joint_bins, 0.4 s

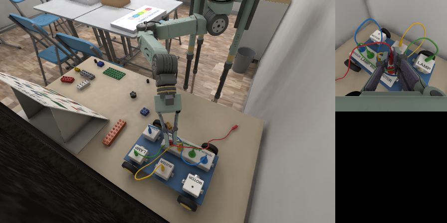R joints 56 86 -80 101 -106 51 18, 902 42 900, 68 39 -62, 50 -87 0, 11. Torso joints 589. Camera 1122 130 1357, -56 -25 -79, -41 91 0

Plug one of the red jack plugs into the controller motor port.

127 124 124 126 124 125 127 19 128
